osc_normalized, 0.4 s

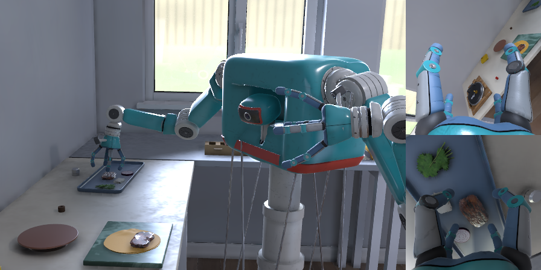R 352 -677 57, 20 0 -98, -20 -98 -4, 90, tips 0 -51 123, 51 0 123, 0 52 123, -52 0 123. L 302 359 396, 70 -70 -15, -71 -69 -11, 126, tips 0 73 123, 73 0 123, 0 -73 123, -73 0 123. Base. Camera 875 1075 569, -47 -86 -21, -88 48 2

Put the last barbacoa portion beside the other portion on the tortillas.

[0.006, 0.021, 0.003, 0.096, 0.035, 0.446, -0.43, 0.000, 0.000, 0.000, 0.000, 0.000, 0.000, 0.000, 0.000, 0.000, 0.000, 0.000, 0.000, 0.000, 0.000, 0.000, 0.000, 0.000, 0.000, -1.00, 0.000, 0.000, 0.000, 0.000, 0.000, 0.000, 0.000, 0.000, 0.000, 0.000, 0.000, 0.000, 0.000, 0.000, 0.000]
